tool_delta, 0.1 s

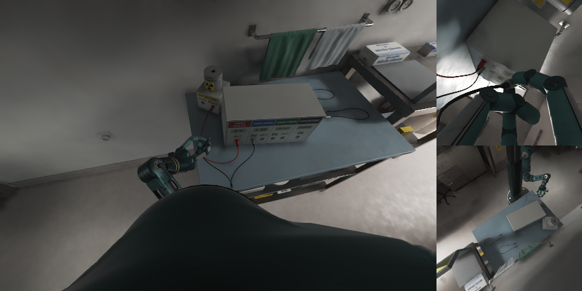R -51 569 351, 68 14 72, 9 -99 11, 21, tips 0 29 107, 12 7 149, -12 7 149. Base. Camera 693, 0 86 51, 100 0 0

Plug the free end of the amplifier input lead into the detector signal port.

R540492516507513500485t500500500i484490489m516490489 B500500500
